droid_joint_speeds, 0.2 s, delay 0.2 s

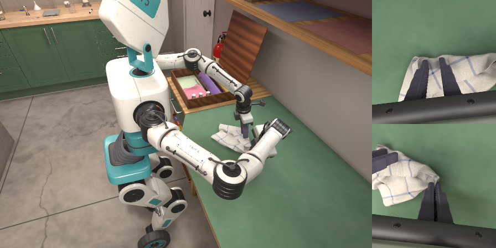R joints 88 67 -92 97 -71 74 -146, 463 -277 44, 2 40 -91, -12 -91 -40, 2. L joints 98 -17 -112 54 100 -71 56, 521 -134 17, 20 -1 -98, -23 -97 -4, 23. Torso joints 278. Base. Camera -36 -818 812, 25 71 -66, 94 -34 -1

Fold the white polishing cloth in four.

[0.00, 0.01, 0.00, 0.02, 0.00, 0.00, 0.01, 1.00, 0.16, 0.07, 0.09, 0.19, 0.02, -0.08, 0.22, 0.82, 0.000, 0.000, 0.000, 0.00]
